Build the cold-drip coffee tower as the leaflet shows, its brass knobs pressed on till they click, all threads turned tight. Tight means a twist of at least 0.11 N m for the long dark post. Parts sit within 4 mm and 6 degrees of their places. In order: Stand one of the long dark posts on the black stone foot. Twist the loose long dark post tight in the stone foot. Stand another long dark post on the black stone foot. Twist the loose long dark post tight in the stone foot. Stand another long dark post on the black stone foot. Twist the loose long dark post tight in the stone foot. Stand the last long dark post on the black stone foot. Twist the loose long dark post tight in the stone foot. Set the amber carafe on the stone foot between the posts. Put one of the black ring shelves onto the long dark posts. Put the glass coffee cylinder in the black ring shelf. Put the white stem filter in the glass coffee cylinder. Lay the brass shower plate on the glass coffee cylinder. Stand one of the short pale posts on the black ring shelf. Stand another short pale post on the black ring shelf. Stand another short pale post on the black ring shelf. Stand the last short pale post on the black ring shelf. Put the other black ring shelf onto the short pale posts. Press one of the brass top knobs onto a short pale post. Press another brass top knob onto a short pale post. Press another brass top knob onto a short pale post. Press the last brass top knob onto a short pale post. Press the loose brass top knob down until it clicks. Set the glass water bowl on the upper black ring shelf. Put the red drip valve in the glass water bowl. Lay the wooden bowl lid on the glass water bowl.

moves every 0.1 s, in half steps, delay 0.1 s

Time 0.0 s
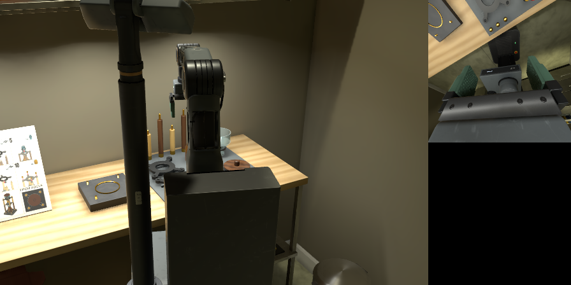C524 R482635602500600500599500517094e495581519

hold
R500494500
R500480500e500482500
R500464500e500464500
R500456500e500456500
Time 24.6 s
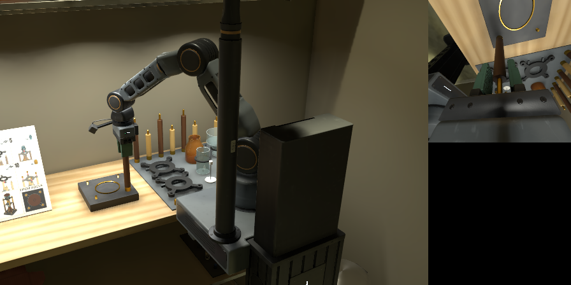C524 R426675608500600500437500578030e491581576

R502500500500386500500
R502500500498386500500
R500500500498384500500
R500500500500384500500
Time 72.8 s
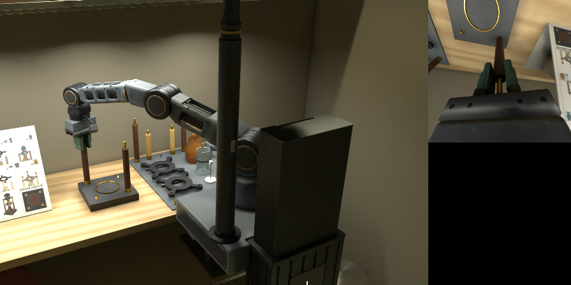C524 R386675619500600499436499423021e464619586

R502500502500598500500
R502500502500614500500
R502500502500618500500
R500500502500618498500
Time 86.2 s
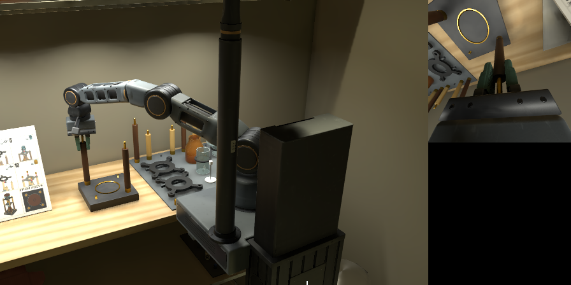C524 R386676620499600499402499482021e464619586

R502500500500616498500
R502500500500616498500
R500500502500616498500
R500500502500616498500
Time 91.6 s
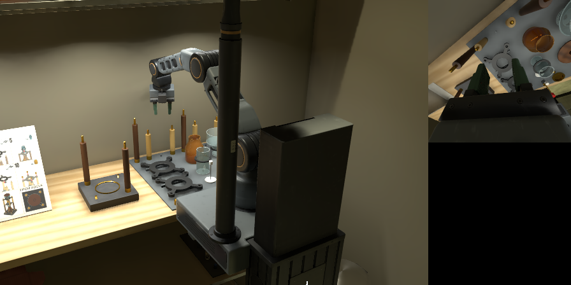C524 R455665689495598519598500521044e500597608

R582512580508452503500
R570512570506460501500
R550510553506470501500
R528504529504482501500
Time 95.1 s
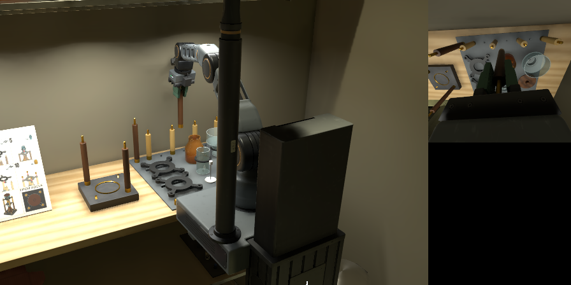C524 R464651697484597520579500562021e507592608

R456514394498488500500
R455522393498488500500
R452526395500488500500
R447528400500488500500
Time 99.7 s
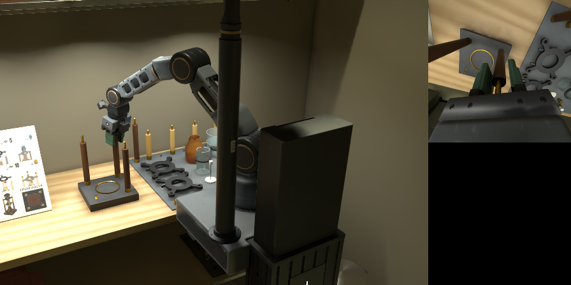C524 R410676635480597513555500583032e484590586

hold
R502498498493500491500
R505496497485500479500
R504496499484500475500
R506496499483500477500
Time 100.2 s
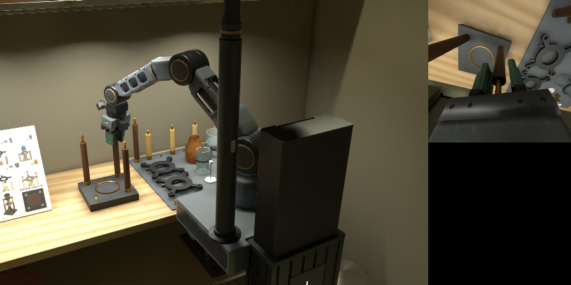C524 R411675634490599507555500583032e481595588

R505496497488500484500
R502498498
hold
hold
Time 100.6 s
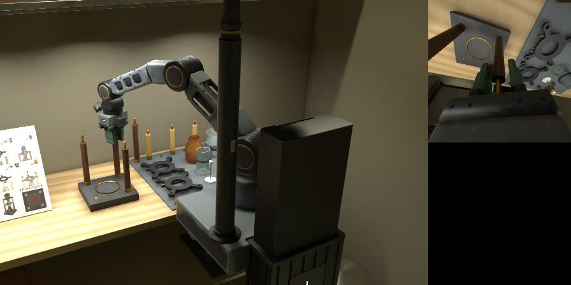C524 R412675634499600500555500583032e479598590

R500500498500500500483
hold
R500498498
R500498500500508500500
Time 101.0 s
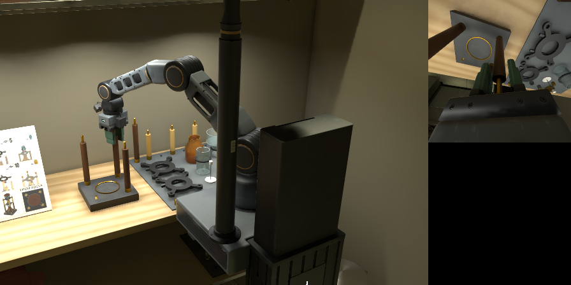C524 R412675634499600500555500583022e479597590

R500500500500546500500
R500500500500586500500
R500500500500602500500
R500500500500606500500
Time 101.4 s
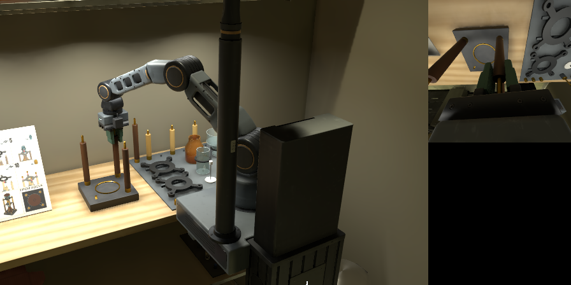C524 R412675633499600500590500543021e479597590

R502500500500608502500
R502500500500608502500
R502500500500608500500
R502500500500606500500
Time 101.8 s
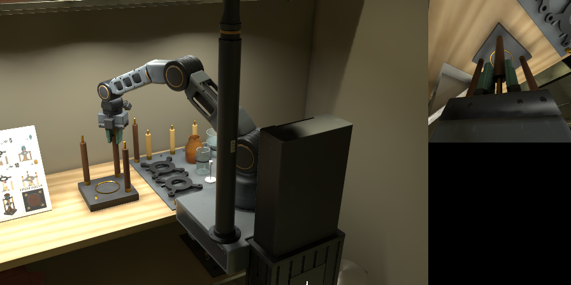C524 R412675633499600500596501472021e479597589

R502500500500606500500
R502500500500608502500
R502500500500608502500
R502500500500608500500
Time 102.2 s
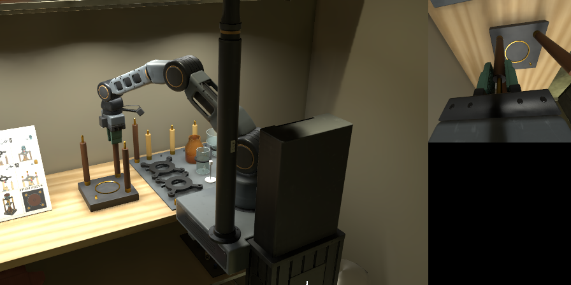C524 R412675633499600500536501407021e479597590

R502500500500608500500
R502500500500600500510
R502500500500560500509
R502500500500520500500
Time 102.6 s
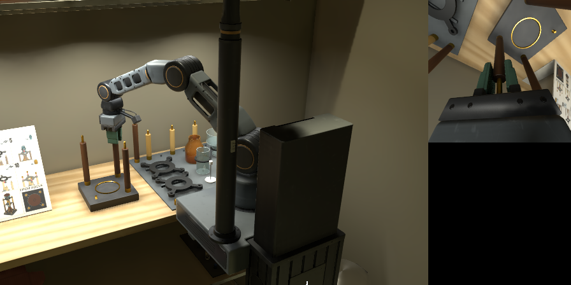C524 R412675634499600500470500405021e479597590

hold
hold
hold
R500500500500492500500
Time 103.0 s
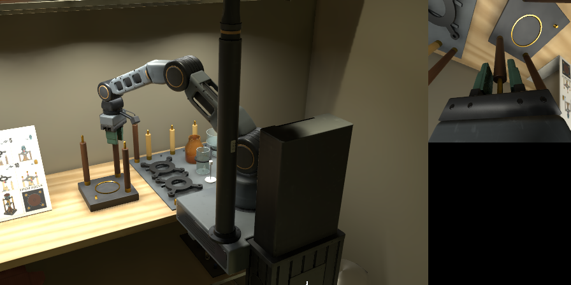C524 R412675634499600500468500405030e479597590

R500500500500450500500
R500500500500406500500
R500500500500388500500
R500500500500386500500
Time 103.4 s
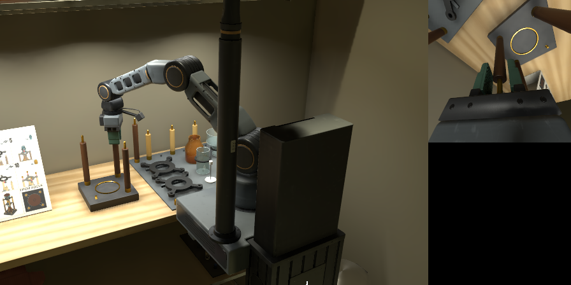C524 R412675634499600500527501404030e479597590

R500500500500386500500
R500500500500384500500
R502500500500384500500
R502498500500386500500
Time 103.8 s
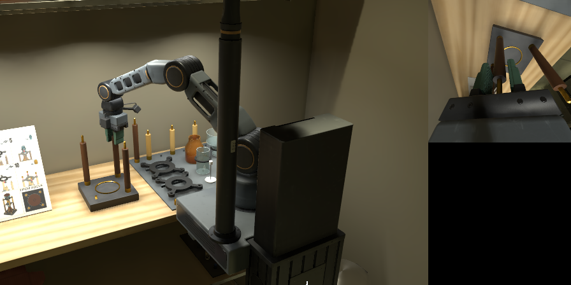C524 R412675634499600500591501460030e479597590

R500498500500386500500
R500500500500384500500
R500502500502384500500
R500500500502384500500
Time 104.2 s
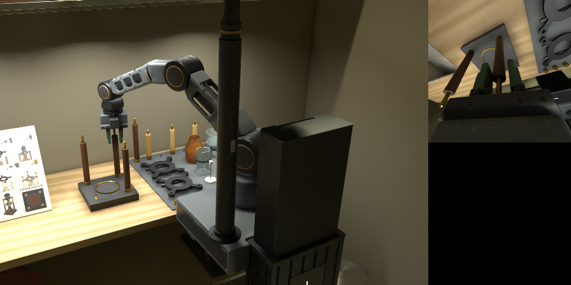C524 R412675634499600500589501545030e480597590

R500498500500384498500
R500500500500384498500
R500502500500386500500
R500500500500386500500
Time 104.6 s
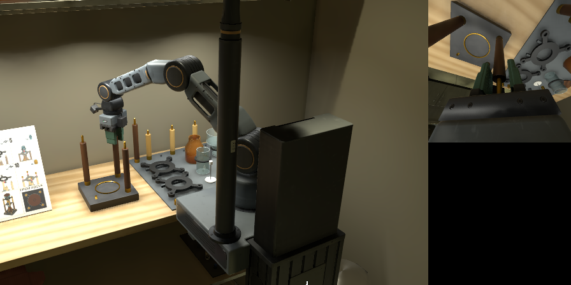C524 R412675634499600500521500598030e479597590

R500498500500384500500
R500500500500384500500
R500500500502386500500
R500500500502386500500
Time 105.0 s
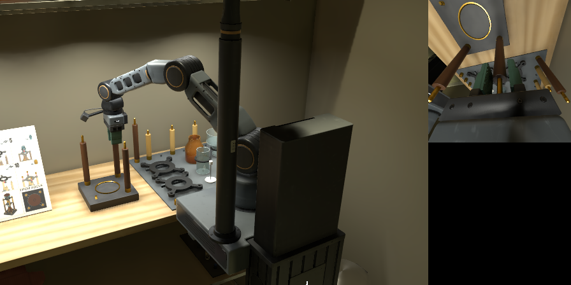C524 R412675634499600500447499585030e479597590

R500500500500384500500
R500500500500384498500
R502500500500384498500
R500500500500384500500
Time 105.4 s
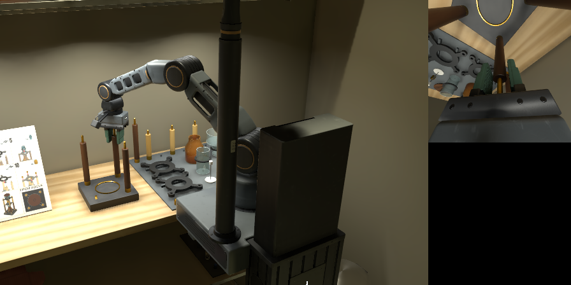C524 R412675633500600500400500501030e479597590

R500500500500386500500
R500500500500394500484
R500500500500434500500
hold
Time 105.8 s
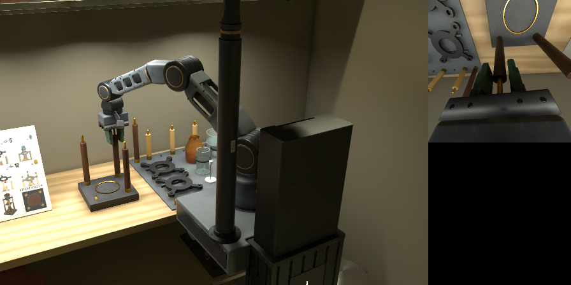C524 R412675633499600500422500437030e479597590

hold
R502500500500500500500
hold
hold
R500500500500500500504
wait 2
R502500500500550500500
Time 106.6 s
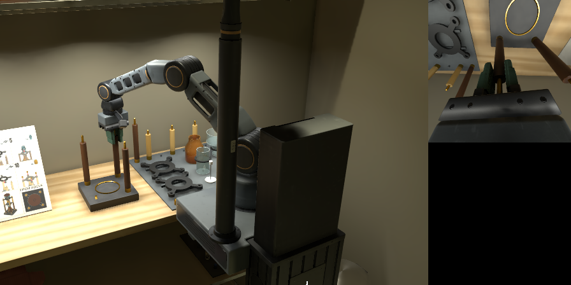C524 R412675633499600500425500434021e479597590

R502500500500598500500
R500500500500614500500
R502500500500616500500
R502500500500616502500
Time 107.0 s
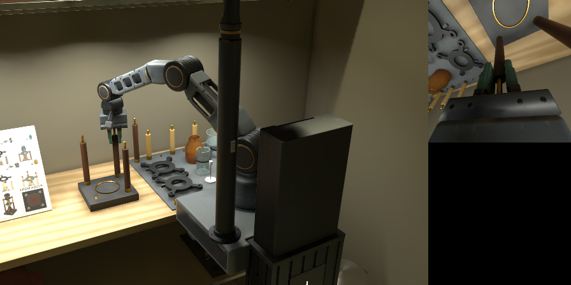C524 R412675633499600500401499487021e479597590

R502500500500614502500
R502500500500614500500
R502500500500616500500
R502500500500616500500
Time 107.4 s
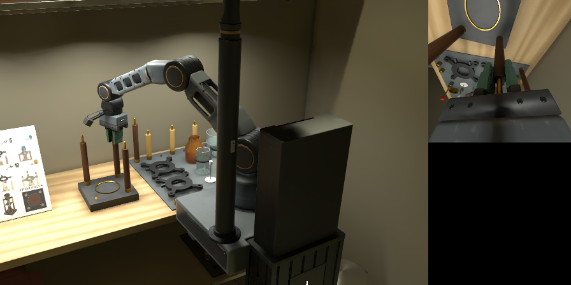C524 R412675633499600500435499576021e479597590

R502500500500616502500
R502500500500616502500
R502500500500614500500
R502500500500614500500
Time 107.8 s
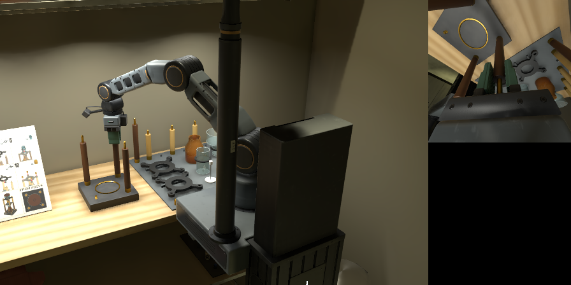C524 R412675634499600500518500598021e479597590

R502500500500616500500
R502500500500616500500
R502500500500616502500
R502500500500616502500
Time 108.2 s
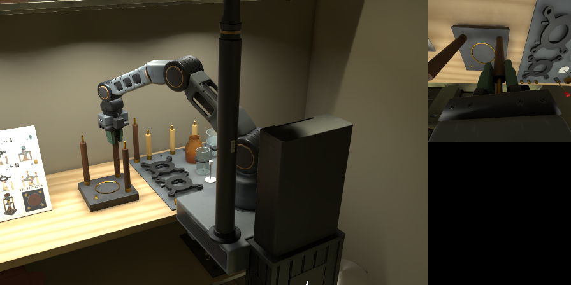C524 R412675634499600501582500558021e479597590

R502500498500614500500
R502500498498614502500
R502500500498616502500
R502500500500616500500
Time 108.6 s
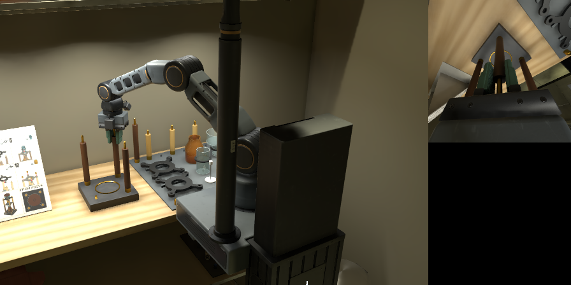C524 R412675634499600500593501463021e479597590

R502500500500616500500
R500500500500616500500
R500500500500614502500
R500500500500614502500
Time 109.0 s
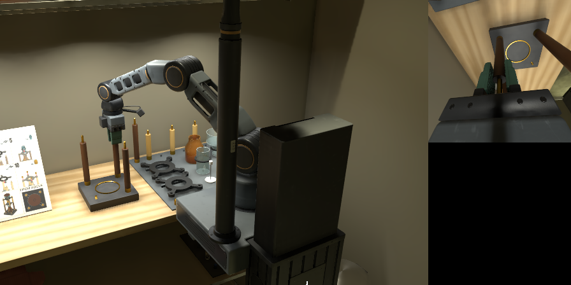C524 R412675634499600500530500405021e479597590

R500500500500608500510
R500498500500566500509
R502498500500522500500
hold
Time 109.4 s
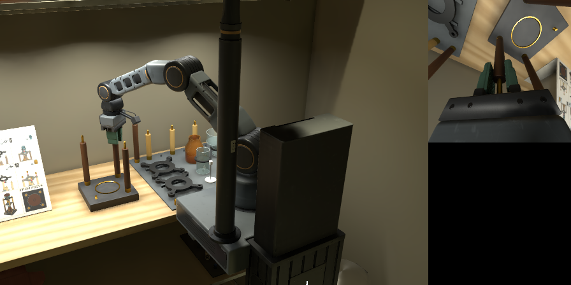C524 R412675634499600500469500405029e479597590

R500500500500492500500
R500500500500450500500
R500500500500406500500
R500500500500388500500
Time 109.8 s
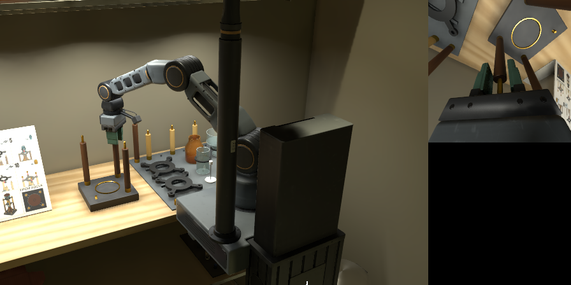C524 R412675634499600500494500400030e479597590

R500500500500386500500
R500500500500386500500
R500500500500384500500
R500500500500384500500
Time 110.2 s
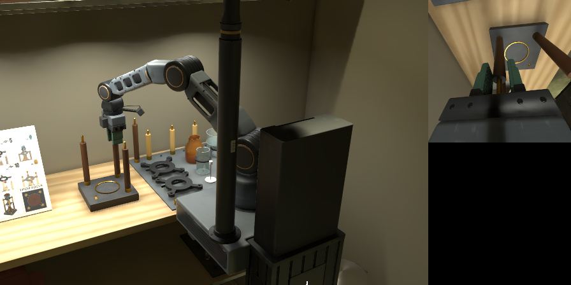C524 R412675634499600500573501432030e479597590

R500500500500384500500
R500500500500386500500
R500500500500386500500
R500500500502384500500
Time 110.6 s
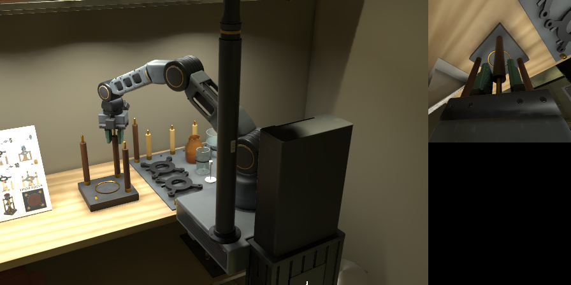C524 R412675634499600500600501502030e479597590

R500500500502384500500
R500500500500384500500
R500500500500384498500
R500500500500386498500
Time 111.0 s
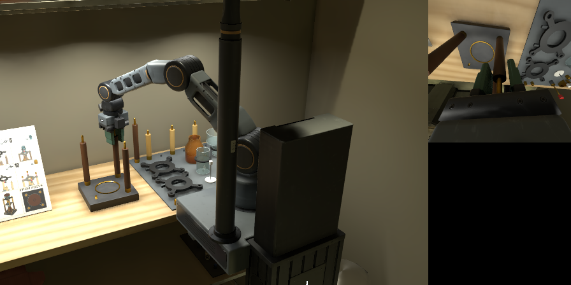C524 R412675633499600500561501579030e479597590

R500500500500386500500
R502500500500384500500
R502500500500384500500
R500500500500386500500
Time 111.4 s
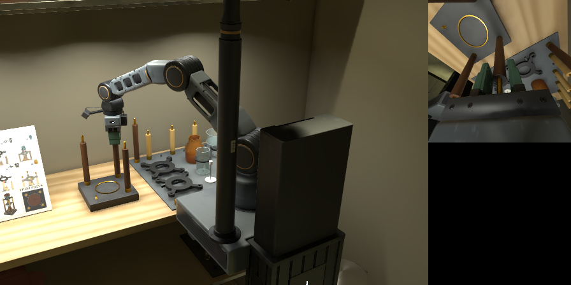C524 R412675634499600500467500594030e479597590

R500500500502386500500
R500500500502384500500
R500498500500384500500
R500500500500386498500
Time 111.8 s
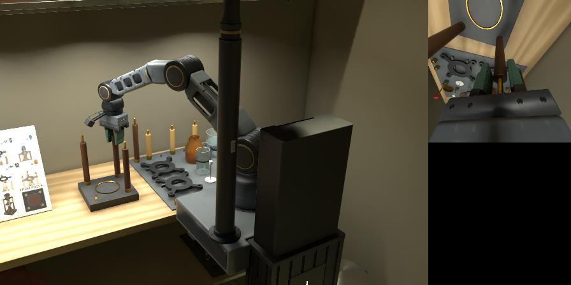C524 R412675633499600501410499544030e479597590

R500500500500386500500
R500500500500384500500
R500500500502392500484
R500500500500434500500
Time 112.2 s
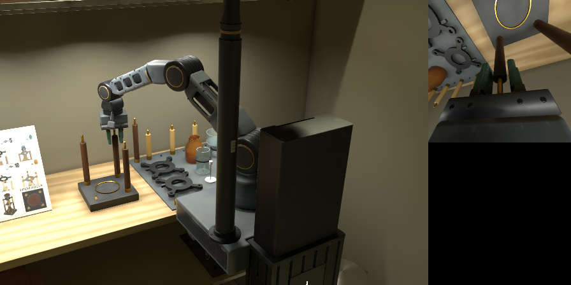C524 R412675634499600500414499449030e479597590

R500498500500478500500
hold
hold
hold
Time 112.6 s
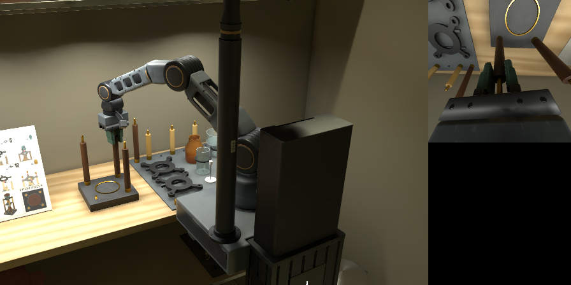C524 R412675633499600500425500434021e479597590

hold
R500500500500550500504
R500500500500598500500
R500500500500614500500
R502500500500616500500
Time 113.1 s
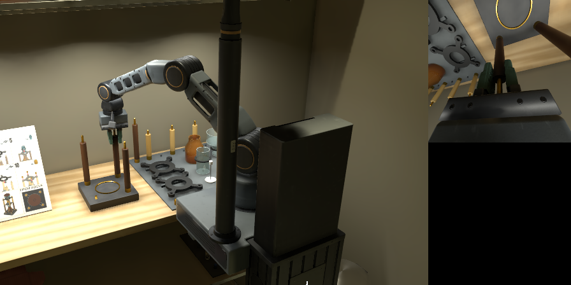C524 R412675633499600500403499476021e479597590

R502500500500616502500
R502500500500614502500
R502500500500614502500
R502500500500616500500
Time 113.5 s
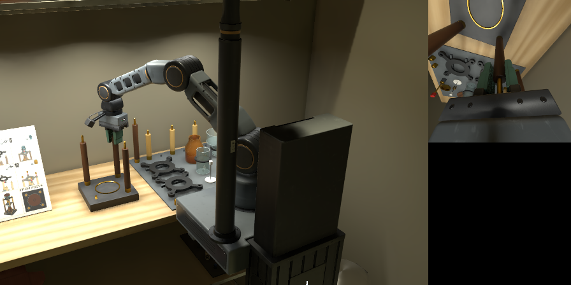C524 R412675633499600501427499568021e479597590

R502500500500616500500
R502500500500616502500
R502500500500616502500
R502500500500616500500
